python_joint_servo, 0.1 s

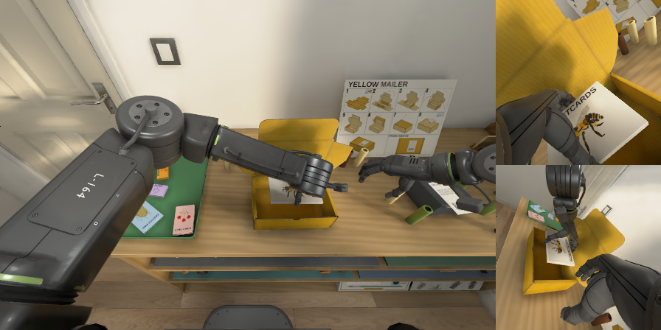R joints 88 98 -92 123 112 -47 -35, 399 -323 194, 9 11 -99, 64 76 14, 55, tips 12 6 104, 17 73 105, 4 73 105, -10 74 102, -23 75 91. L joints 93 -5 -107 96 55 -81 108, 449 -140 118, 0 0 -100, -100 2 0, 81, tips 12 17 99, 18 -97 99, 4 -97 101, -10 -95 99, -23 -89 85. Torso joints 765. Base. Head 0 49. Camera 131 -2 583, 66 0 -75, 0 -100 0
right.servo_j([1.542, 1.718, -1.609, 2.154, 1.954, -0.823, -0.610])
right.gripper.move(0.055)
right.move_thumb(0.012, 0.006, 0.104)
right.move_index(0.017, 0.073, 0.105)
right.move_middle(0.004, 0.073, 0.105)
right.move_ring(-0.010, 0.074, 0.102)
right.move_little(-0.023, 0.075, 0.091)
left.servo_j([1.630, -0.089, -1.872, 1.680, 0.954, -1.415, 1.893])
left.gripper.move(0.081)
left.move_thumb(0.012, 0.017, 0.099)
left.move_index(0.018, -0.097, 0.099)
left.move_middle(0.004, -0.097, 0.101)
left.move_ring(-0.010, -0.095, 0.099)
left.move_little(-0.023, -0.089, 0.085)
torso.move(0.765)
base.move(0.000, 0.000, 0.000)
head.move(-0.002, 0.850)

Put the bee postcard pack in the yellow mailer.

right.servo_j([1.536, 1.717, -1.600, 2.154, 1.956, -0.825, -0.608])
right.move_thumb(0.012, 0.005, 0.104)
right.move_little(-0.023, 0.076, 0.091)
left.servo_j([1.554, -0.092, -1.902, 1.650, 0.880, -1.399, 1.900])
left.move_thumb(0.009, 0.013, 0.101)
left.move_index(0.018, -0.092, 0.101)
left.move_middle(0.004, -0.095, 0.102)
left.move_ring(-0.010, -0.092, 0.101)
left.move_little(-0.023, -0.090, 0.085)
torso.move(0.764)
head.move(-0.003, 0.847)
